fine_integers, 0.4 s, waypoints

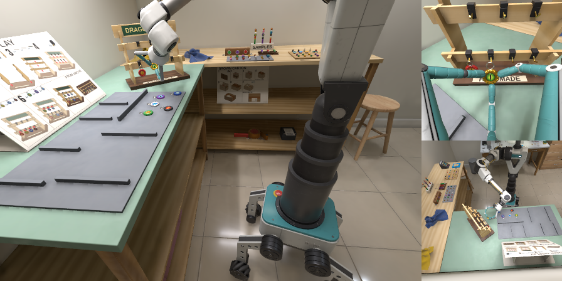R 748 -188 904, 65 -55 -52, -76 -47 -45, 28, tips 0 -21 166, 18 10 166, -17 10 166. Base. Camera 145 608 1143, 31 -75 -58, -93 -35 -5
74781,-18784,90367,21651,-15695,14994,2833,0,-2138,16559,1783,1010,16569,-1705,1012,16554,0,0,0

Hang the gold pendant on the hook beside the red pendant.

75178,-19109,90198,21568,-15750,15106,1350,0,-1121,16053,636,220,15916,-649,226,15955,12,-68,1
